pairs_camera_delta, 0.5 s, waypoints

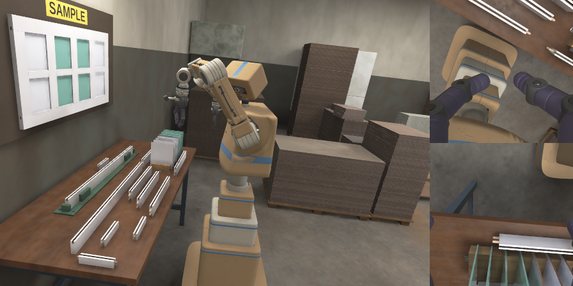R -8 -120 1932, -11 95 30, -2 30 -95, 126, tips 0 -74 146, 0 74 147. L -180 -98 1344, -16 91 38, -44 -41 80, 22, tips 0 20 146, 0 -19 147. Base. Camera 1453, 11 -95 -30

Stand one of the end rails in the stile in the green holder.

R: position x=+1 y=+0 z=+0 rotation rx=+0.1 ry=+0.0 rz=+0.1 | L: position x=+1 y=+0 z=+0 grip=+1 thumb thumb_x=+0 thumb_y=+1 thumb_z=-1 index index_x=+0 index_y=-1 index_z=+0 | base forward=+10 left=+16 turn_left=-8.9
